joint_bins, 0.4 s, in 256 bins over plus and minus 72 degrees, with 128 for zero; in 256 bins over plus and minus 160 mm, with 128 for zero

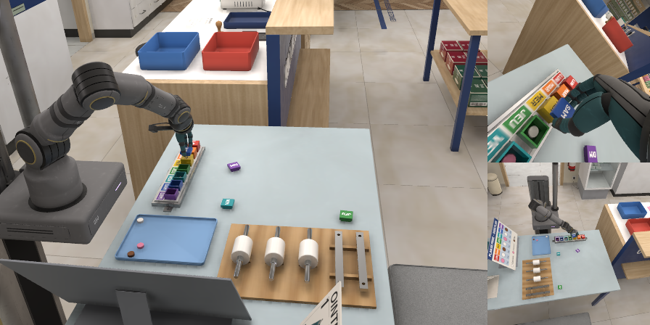R joints 21 46 66 119 -22 21 -45, 326 311 918, 0 0 -100, -6 100 0, 28, tips 14 19 104, 17 60 105, 3 60 105. Torso joints 582. Base. Camera 749 -1008 1682, -15 84 -51, 99 15 -5

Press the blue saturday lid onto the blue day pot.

168 127 141 149 128 128 115 42 128 128 128 128 128 128 128 128 128 128 128 128 128
